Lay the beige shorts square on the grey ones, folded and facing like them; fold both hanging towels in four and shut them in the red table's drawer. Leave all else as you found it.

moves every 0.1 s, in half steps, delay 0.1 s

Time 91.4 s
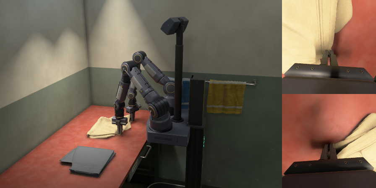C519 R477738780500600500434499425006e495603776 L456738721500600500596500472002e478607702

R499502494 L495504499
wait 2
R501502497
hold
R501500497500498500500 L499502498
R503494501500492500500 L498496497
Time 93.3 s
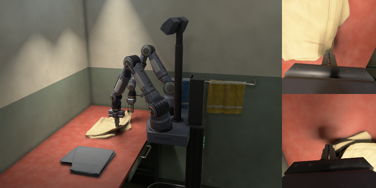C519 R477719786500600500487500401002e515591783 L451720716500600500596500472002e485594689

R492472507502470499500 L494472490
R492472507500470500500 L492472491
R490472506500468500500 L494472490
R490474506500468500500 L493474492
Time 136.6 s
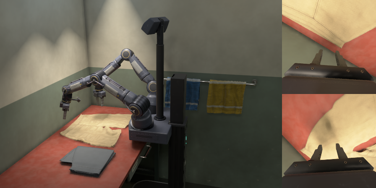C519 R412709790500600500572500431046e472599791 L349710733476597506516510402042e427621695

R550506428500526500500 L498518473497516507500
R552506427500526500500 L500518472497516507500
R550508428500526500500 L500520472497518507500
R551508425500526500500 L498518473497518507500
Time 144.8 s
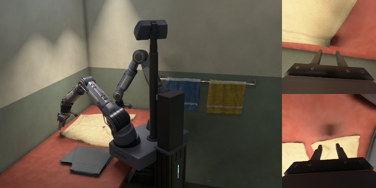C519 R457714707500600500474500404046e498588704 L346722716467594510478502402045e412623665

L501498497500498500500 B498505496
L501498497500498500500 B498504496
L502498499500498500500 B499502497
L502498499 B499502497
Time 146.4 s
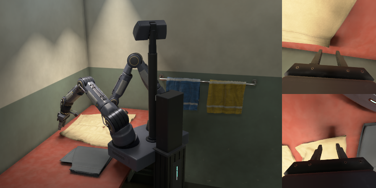C519 R450720685500600500472500404046e487592689 L346723716467594510478502402045e412623665

R475516431
R476516433
R482514446
R488510461
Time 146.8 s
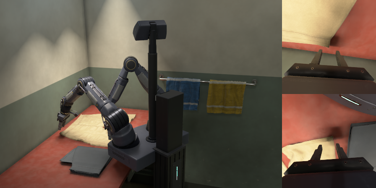C519 R444723672500600501472501404046e482596679 L346723716467594510478502402045e412623665

R494504478
hold
hold
hold
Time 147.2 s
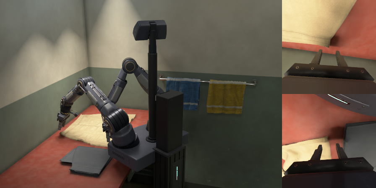C519 R443724669500600500472500404046e481597677 L346723716467594510478502402045e412623665

hold
hold
R503500501
R504500502
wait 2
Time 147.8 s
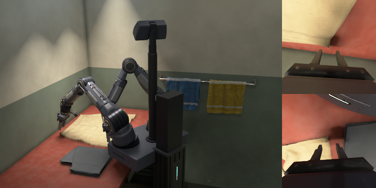C519 R444724670500600500472500404046e481597678 L346723716467594510478502402045e412623665

hold
R503504501 L502504499
R503510501 L500512500
R502518503 L501520502500502500500
R503524505 L501524502
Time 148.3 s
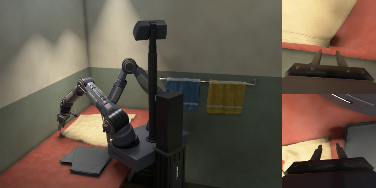C519 R444726670500600500472500404046e479598678 L346725717467594510478502403045e411625666

R503528505 L500526500498502501500
R502526503 L500528500
R501526502 L500526500498502501500
R503526501 L502526499
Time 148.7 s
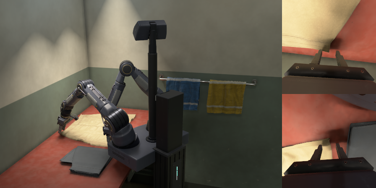C519 R444732671500600500472500404046e475602677 L346731717467594509476501403045e410629667

R503528501 L503526501
R503526501 L503524501
R503522501 L503520501
R502514499 L502514499
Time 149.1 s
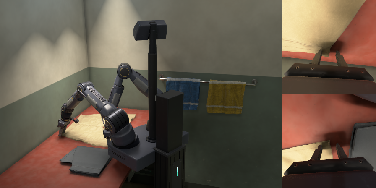C519 R444738671500600500472500404046e472606677 L346737717467594509476501403045e410633668

R502508499
L503502498
hold
hold
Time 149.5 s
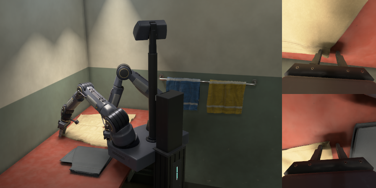C519 R444738671500600501472501404046e471607676 L346738717467594510476502403045e409634669

R502504503498500501494 L503502501500502500495
R503504505498500501488 L504502502500502500489
R503504505 L505502504
R504504507498500501483 L506502506498500501483
R504502507 L506502506
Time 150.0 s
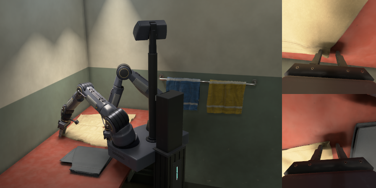C519 R444738672500600501472501404032e471606677 L346738718467594510475502403040e410634669

R505502504498500501493 L504502502497500499490
R505504504 L504502502
R505504504500500500494 L504502502500500500493
R506504506 L505502504
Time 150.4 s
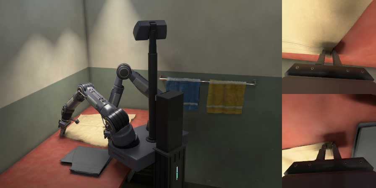C519 R444738673500600500472500404017e471606678 L346737719467594510475501403017e410635669

R505504504500500500495 L505502504500500500494
R504502507 L504502507
R504502507500500500496 L505502504497500499497
R504504507 L505502504
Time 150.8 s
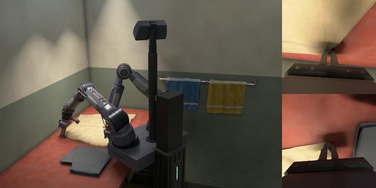C519 R444738674500600500472500404007e471606679 L346737720467594510475502403007e410635670

R506502506 L505502504500500500500
R507502508 L506502506
L506502506
R506502506 L505502504
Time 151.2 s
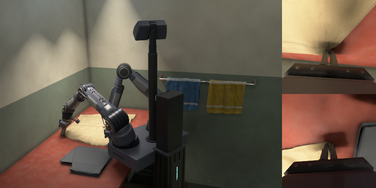C519 R445738675500600500472500404006e472606680 L347737721467594510475501403007e410636670

hold
hold
hold
R503500501 L504500502
R505490504 L505494504
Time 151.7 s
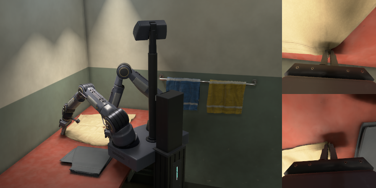C519 R445738676500600500472500404006e472606680 L347737721467594510475501403007e411636670

R505474509 L506484506
R506454515500500500495 L507472508
R507440519 L505462509500500500495
R510436524 L504460511
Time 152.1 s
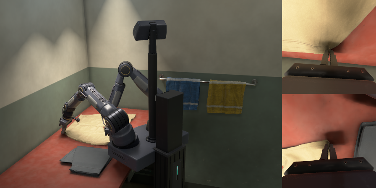C519 R445732678500600500472500404005e478600683 L347734723467594510475501403006e412633670

R511438526 L504462511
R509440527 L505464513
R509442530 L505464513
R511442533 L506464515
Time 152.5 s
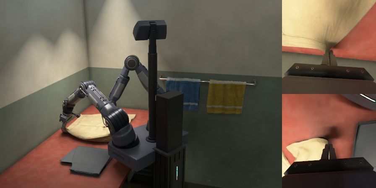C519 R447718684500600500472500404002e488591689 L348726725467594510475501403003e413630670

R512444535 L505466516
R511446538 L505468516
R512446539 L505470516
R513448541 L506470518
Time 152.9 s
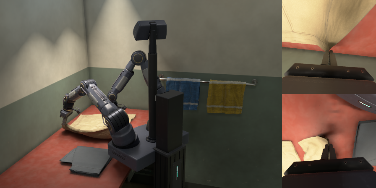C519 R449707692500600500472500404002e499586694 L349719729467594510475501403003e414628670

R513448541 L506472518
R511450542 L506474518
R512452544 L506476518
R513452546 L507476519
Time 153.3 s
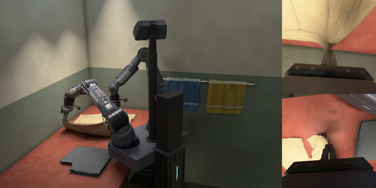C519 R451696701500600500472500404002e509583698 L350714733467594510475501403003e416629671

R513454546 L507478519
R514456547 L506478522
R514456547 L506480522
R512464539 L506484518
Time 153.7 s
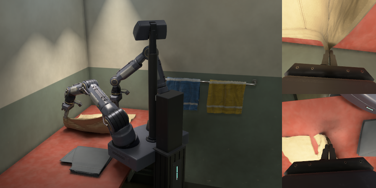C519 R454686711500600500472500404002e518581702 L350709738467594509475501403003e416631673

R509476527 L504490511
R504486514 L503492505
hold
hold
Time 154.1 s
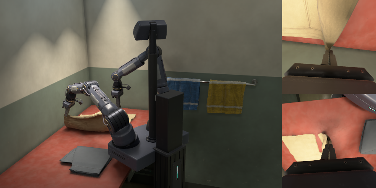C519 R455682717500600500472500404002e520581703 L351708740467594509475501403003e417632674

hold
hold
hold
R502500496
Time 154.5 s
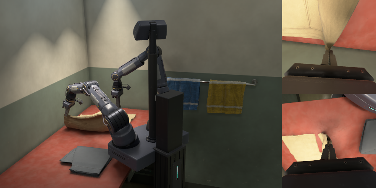C519 R455682716500600500472500404002e520581702 L351708740467594510475501403003e417632674

hold
hold
R501498497
hold
